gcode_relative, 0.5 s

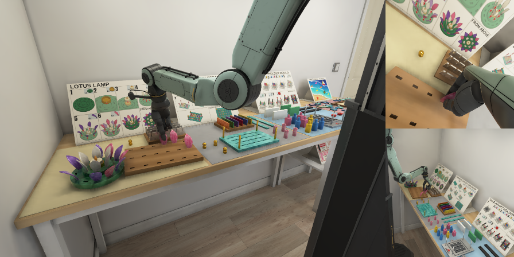R 514 -235 49, -31 31 -90, 38 -83 -41, 0, tips 19 45 148, 22 64 150, 8 53 86, -13 49 77. Base. Camera 209 425 357, 24 -90 -36, -97 -25 -2

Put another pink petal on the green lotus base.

G91 G1 X29.9 Y22.0 Z45.0 A0.4 B-0.3 C3.6 S0.0
M100 (index) 0.5 -2.4 -0.8
M100 (middle) 0.0 -0.2 -5.3
M100 (ring) 0.0 1.1 -4.1
